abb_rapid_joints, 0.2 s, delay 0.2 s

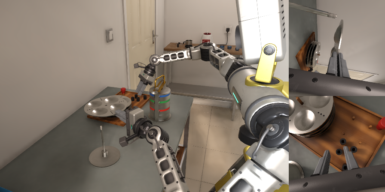R joints 111 75 -123 78 -65 53 -35, 518 -469 67, 44 24 -86, 48 -88 0, 34. L joints 37 22 -53 113 -7 -34 -43, 519 -49 164, 78 -62 2, -1 1 100, 2. Torso joints 383. Base. Camera 302 654 581, 15 -89 -43, -99 -15 -2
T_ROB_R: MoveAbsJ [110.7,74.8,-122.8,78.0,-64.6,52.5,-35.0], vmax, fine, tool0;
T_ROB_R: g_MoveTo 34.4;
T_ROB_L: MoveAbsJ [37.0,22.0,-53.4,113.0,-6.7,-34.3,-43.1], vmax, fine, tool0;
T_ROB_L: g_MoveTo 2.3;
Set_torso [383.5];
Set_base [0.0,0.0,0.0];

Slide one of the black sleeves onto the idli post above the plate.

T_ROB_R: MoveAbsJ [110.7,74.8,-122.8,78.1,-64.7,52.5,-35.0], vmax, fine, tool0;
T_ROB_L: MoveAbsJ [31.1,36.9,-46.7,125.3,-3.9,-35.0,-40.1], vmax, fine, tool0;
T_ROB_L: g_MoveTo 0.0;
Set_base [-0.2,0.0,0.0];
